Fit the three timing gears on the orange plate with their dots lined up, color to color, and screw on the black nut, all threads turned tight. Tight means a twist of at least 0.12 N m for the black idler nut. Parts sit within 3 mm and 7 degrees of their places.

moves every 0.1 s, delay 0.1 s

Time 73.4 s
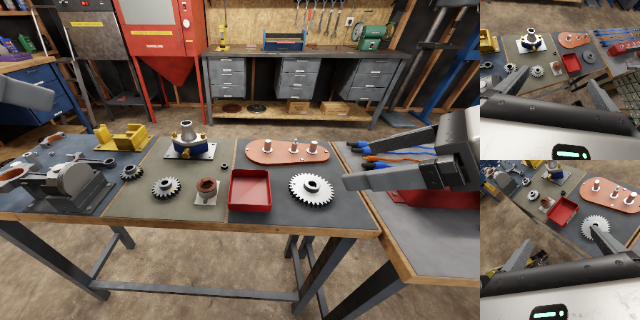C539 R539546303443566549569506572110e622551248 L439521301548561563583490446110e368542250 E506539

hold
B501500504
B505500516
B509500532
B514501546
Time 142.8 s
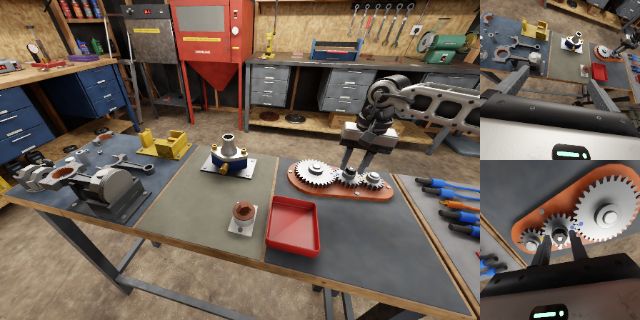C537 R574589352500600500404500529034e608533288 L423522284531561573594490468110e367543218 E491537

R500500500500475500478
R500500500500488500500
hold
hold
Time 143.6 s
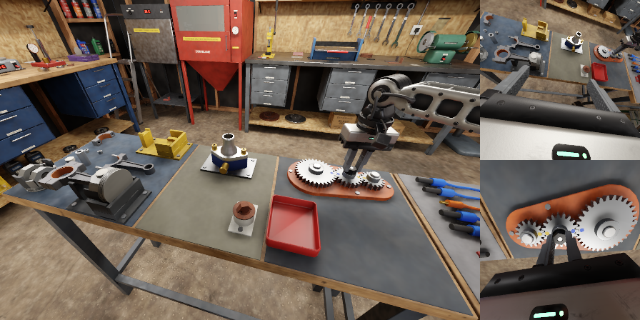C537 R574588352500600500404500528021e608532288 L423521284531561573594490468110e367543218 E491537

R500500500500557500500
R501500500500558500500e500498500
R501500500500558500500
R501500500500559500500
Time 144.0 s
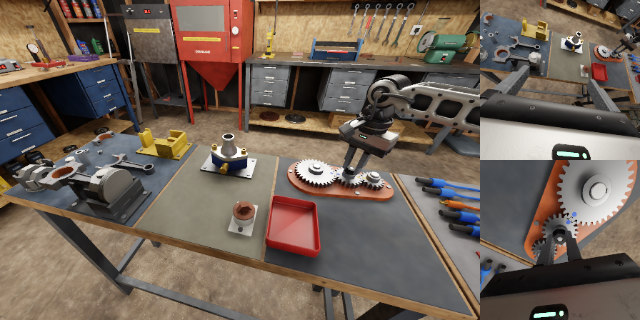C537 R574589352500600500450500587021e608532288 L423522284531561573594490468110e367543218 E491537

R501500500500559500500e499496501
R501500500500558500500
R501500500500558500500
R501500500500559500500
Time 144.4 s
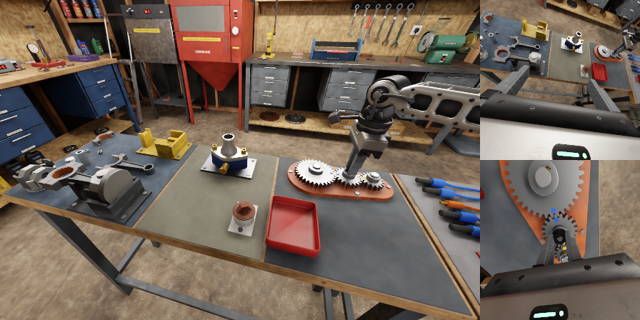C537 R574589352500600500536500593021e608531288 L423522284531561573594490468110e367543218 E491537

R501500500500559500500
R501500500500559500500
R501500500500559500500
R501500500500558500500e499496501
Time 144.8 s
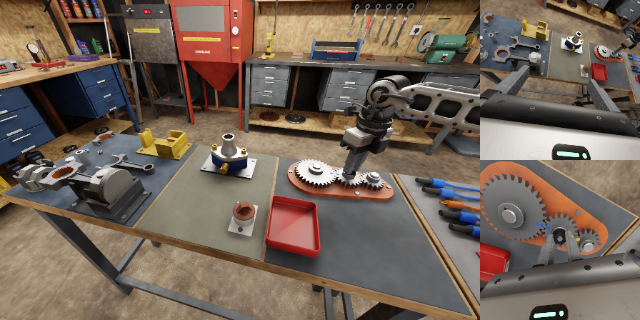C537 R574589352500600500596500529021e608532288 L423522284531561573594490468110e367543218 E491537

R501500500500558500500
R501500500500559500500
R501500500500558500500
R501500500500551500500
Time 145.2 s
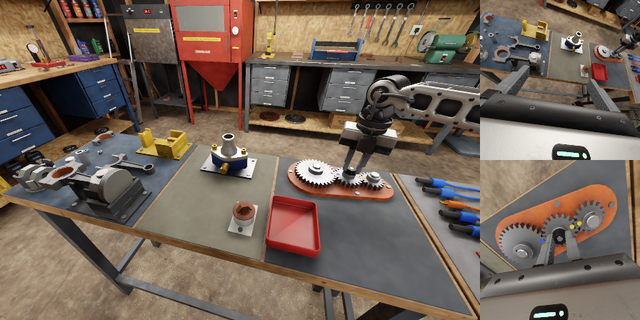C537 R574589352500600500583500444021e608531288 L423522284531561573594490468110e367543218 E491537

R501500500500543500500
R501500500500536500500
R501500500500530500500e499496501
R501500500500523500500
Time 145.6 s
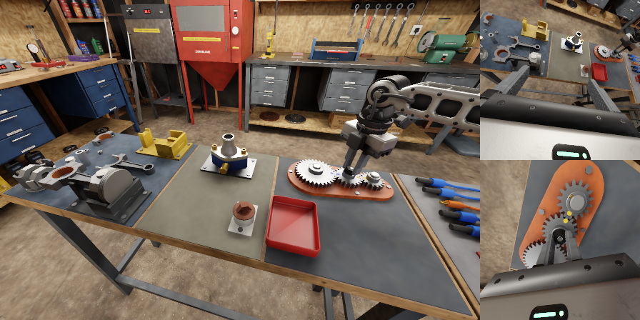C537 R574589352500600500535500406021e608531288 L423522284531561573594490468110e367543218 E491537

R501500500500517500500
R501500500500511500500
R500500500
hold
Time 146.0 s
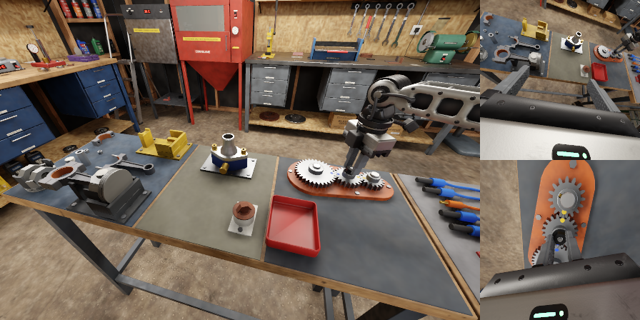C537 R574589352500600500516500401022e608530288 L423521284531561573594490468110e367543218 E491537

hold
R500500500500502500523
hold
hold
hold
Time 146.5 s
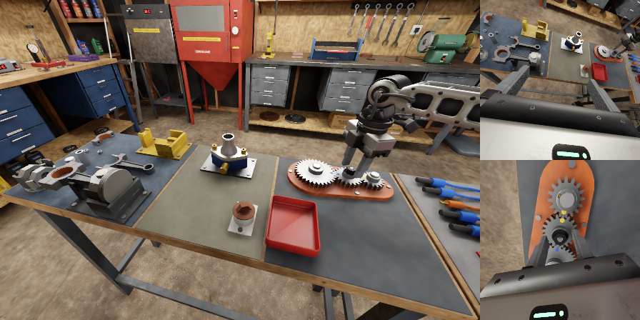C537 R574589352500600500515500401045e608530288 L423521284531561573594490468110e367543218 E491537

R500497500
R500493500500498500500
R500482500501496500500
R498468500503495499500
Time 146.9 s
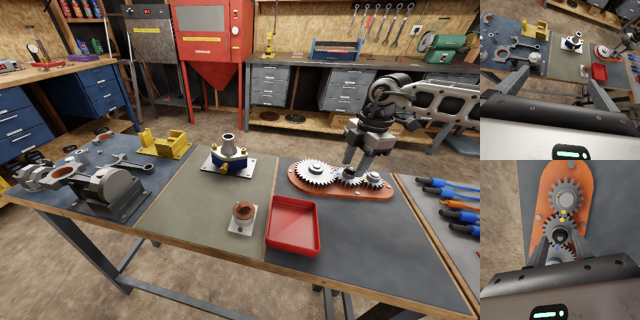C537 R574587352500600500516500401045e608530288 L423521284531561573594490468110e367543218 E491537

R494461498507491497500
R490462496512485495500
R487468495516481493500
R486476496517480490500
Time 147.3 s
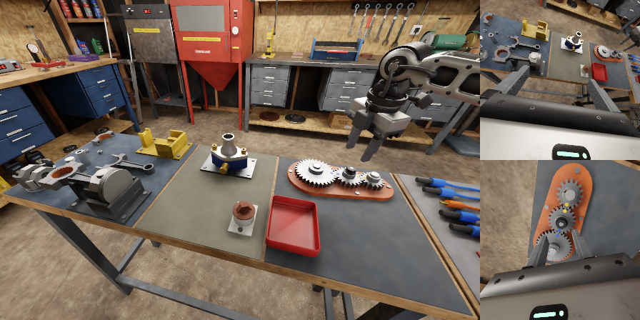C537 R571570351504599515534513407045e610525283 L423521284531561573594490468110e367543218 E491537

R486482496516480488500
R486485495515481486500
R486487495515482484500
R486488495514482482500
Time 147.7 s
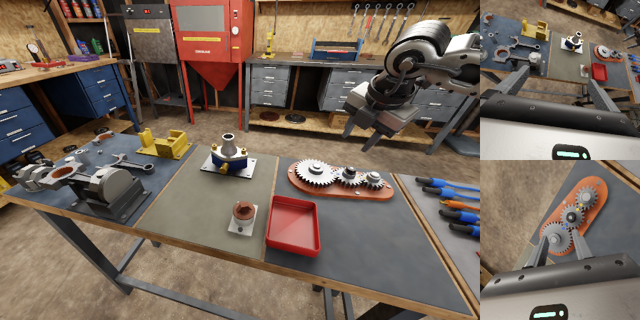C537 R565563349513591538560524424045e612525281 L423521284531561573594490468110e367543218 E491537

R487490494513483480500e497493502
R487491494512485479500
R488491495510487480500
R489493496508490482500
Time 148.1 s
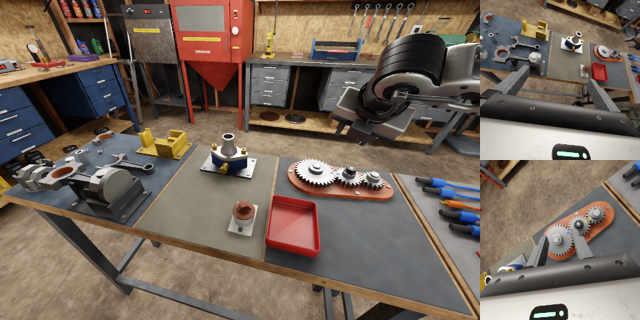C537 R559558346525575561584515447045e611522282 L423521284531561573594490468110e367543218 E491537

R492496496505493486500
R495499497503495491500
R498500499502498495500
hold
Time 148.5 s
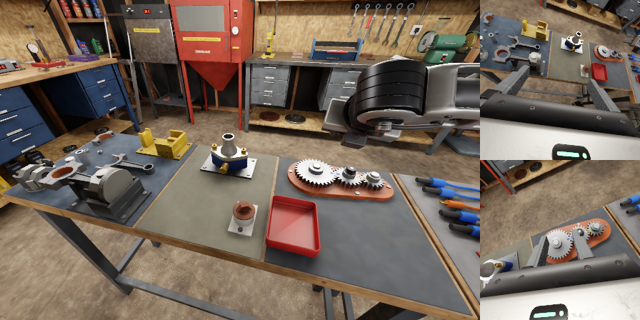C537 R556556345532563571591501459045e608520286 L423521284531561573594490468110e367543218 E491537

R500500500
hold
hold
hold
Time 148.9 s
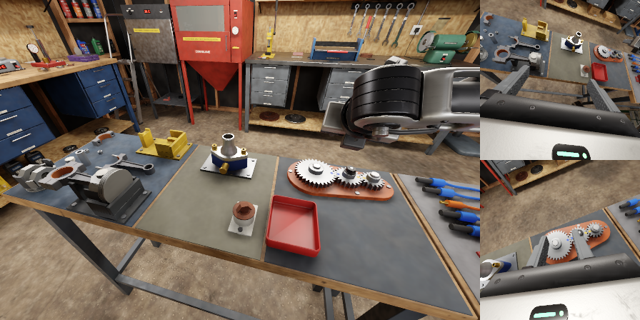C537 R555556344533561572591499459045e607520286 L423521284531561573594490468110e367543218 E491537

hold
hold
hold
hold
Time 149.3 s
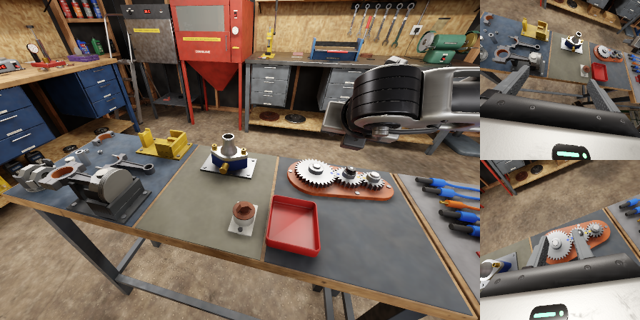C537 R555556345533562572591500459045e607520286 L423521284531561573594490468110e367543218 E491537

hold
hold
hold
hold
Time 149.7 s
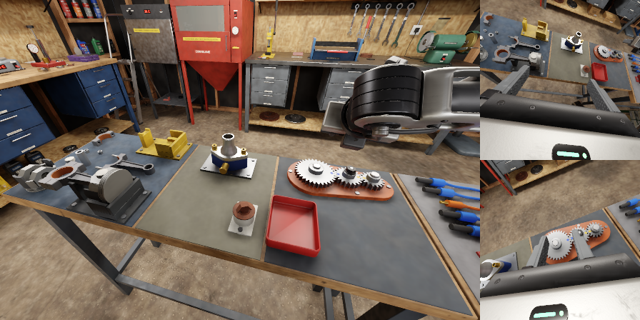C537 R555556345533562572591500459045e607520286 L423521284531561573594490468110e367543218 E491537

done
